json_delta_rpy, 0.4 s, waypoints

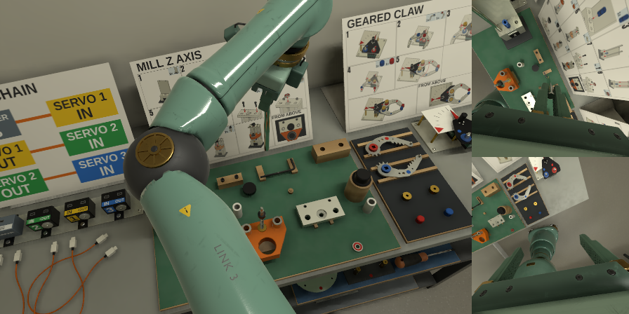R 423 -199 426, 0 0 -100, 0 -100 0, 110. L 588 269 279, 10 20 -97, 90 -44 0, 11. Base. Camera 137 304 737, 58 5 -82, -2 -100 -7

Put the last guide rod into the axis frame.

{"right": {"position": {"x": -0.2, "y": 0.1, "z": 0.1}, "rotation": {"roll": -0.1, "pitch": 0.0, "yaw": 0.0}}, "left": {"position": {"x": -37.8, "y": 127.7, "z": 7.8}, "rotation": {"roll": 0.0, "pitch": 0.5, "yaw": 24.9}, "grip": 0.00}, "base": {"forward": 0.0, "left": -0.1, "turn_left": 0.0}}
